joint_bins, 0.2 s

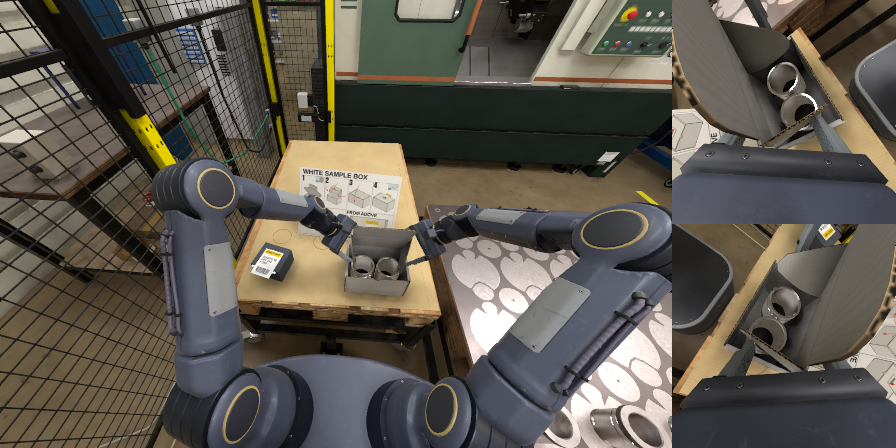R joints 21 38 11 95 16 49 30, 501 -178 339, 6 63 -78, 79 45 43, 85. L joints -10 46 2 96 30 35 39, 501 -24 338, 5 -63 -77, -78 46 -43, 87. Torso joints 349. Base. Head 5 48. Camera 52 6 952, 66 6 -75, 9 -100 0

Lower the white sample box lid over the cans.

129 129 128 130 128 125 126 196 130 129 130 131 129 125 125 192 128 128 128 128 128 128
